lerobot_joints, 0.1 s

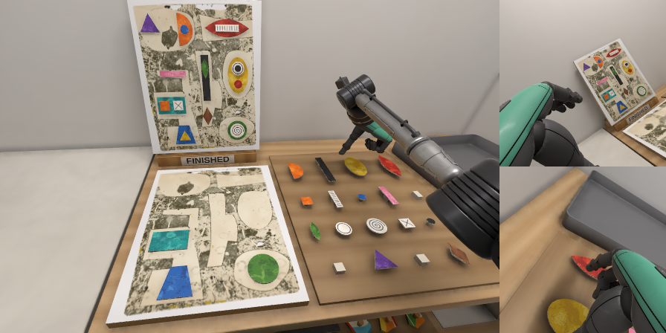R joints 85 29 -52 41 20 -94 96, 694 -441 67, 17 0 -98, -3 -100 0, 72, tips 15 -13 123, 15 105 123, 6 44 74, -10 41 66, -21 39 60. L joints 121 129 -80 130 137 -51 -24, 355 362 303, 49 -45 -75, -72 26 -64, 96, tips 15 12 123, 21 -106 124, 4 -106 125, -13 -107 122, -28 -104 102. Torso joints 207. Base. Head -9 26. Camera 166 -14 421, 80 -14 -58, -15 -99 3
{"right_j1.pos": 84.8, "right_j2.pos": 28.6, "right_j3.pos": -51.8, "right_j4.pos": 41.1, "right_j5.pos": 19.9, "right_j6.pos": -93.7, "right_j7.pos": 96.3, "right_grip.pos": 75, "right_thumb_x.pos": 14.9, "right_thumb_y.pos": -12.5, "right_thumb_z.pos": 122.9, "right_index_x.pos": 15.1, "right_index_y.pos": 105.4, "right_index_z.pos": 123.5, "right_middle_x.pos": 6.2, "right_middle_y.pos": 43.7, "right_middle_z.pos": 74.2, "right_ring_x.pos": -9.7, "right_ring_y.pos": 40.5, "right_ring_z.pos": 66.0, "right_little_x.pos": -21.2, "right_little_y.pos": 39.2, "right_little_z.pos": 59.7, "left_j1.pos": 121.3, "left_j2.pos": 129.4, "left_j3.pos": -80.1, "left_j4.pos": 129.8, "left_j5.pos": 136.9, "left_j6.pos": -51.0, "left_j7.pos": -23.7, "left_grip.pos": 100, "left_thumb_x.pos": 15.1, "left_thumb_y.pos": 12.0, "left_thumb_z.pos": 123.1, "left_index_x.pos": 21.1, "left_index_y.pos": -105.7, "left_index_z.pos": 124.2, "left_middle_x.pos": 4.0, "left_middle_y.pos": -106.2, "left_middle_z.pos": 125.3, "left_ring_x.pos": -12.5, "left_ring_y.pos": -106.9, "left_ring_z.pos": 121.5, "left_little_x.pos": -28.1, "left_little_y.pos": -104.4, "left_little_z.pos": 102.2, "t1.pos": 207.0, "forward.pos": 0.0, "left.pos": 0.0, "turn_left.pos": 0.0, "pan.pos": -8.9, "tilt.pos": 26.0}

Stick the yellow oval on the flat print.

{"right_j1.pos": 84.1, "right_j2.pos": 29.3, "right_j3.pos": -51.6, "right_j4.pos": 42.9, "right_j5.pos": 19.8, "right_j6.pos": -94.4, "right_j7.pos": 97.4, "right_grip.pos": 73, "right_thumb_x.pos": 14.9, "right_thumb_y.pos": -11.5, "right_thumb_z.pos": 122.9, "right_index_x.pos": 15.0, "right_index_y.pos": 101.4, "right_index_z.pos": 124.5, "right_middle_x.pos": 6.2, "right_middle_y.pos": 43.9, "right_middle_z.pos": 74.0, "right_ring_x.pos": -9.7, "right_ring_y.pos": 40.6, "right_ring_z.pos": 66.3, "right_little_x.pos": -21.0, "right_little_y.pos": 39.2, "right_little_z.pos": 60.0, "left_j1.pos": 121.3, "left_j2.pos": 129.4, "left_j3.pos": -80.1, "left_j4.pos": 129.8, "left_j5.pos": 137.0, "left_j6.pos": -51.0, "left_j7.pos": -23.7, "left_grip.pos": 100, "left_thumb_x.pos": 15.1, "left_thumb_y.pos": 12.0, "left_thumb_z.pos": 123.1, "left_index_x.pos": 21.1, "left_index_y.pos": -105.7, "left_index_z.pos": 124.2, "left_middle_x.pos": 4.0, "left_middle_y.pos": -106.2, "left_middle_z.pos": 125.3, "left_ring_x.pos": -12.5, "left_ring_y.pos": -106.9, "left_ring_z.pos": 121.5, "left_little_x.pos": -28.1, "left_little_y.pos": -104.4, "left_little_z.pos": 102.2, "t1.pos": 207.0, "forward.pos": 0.0, "left.pos": 0.0, "turn_left.pos": 0.0, "pan.pos": -8.9, "tilt.pos": 26.0}
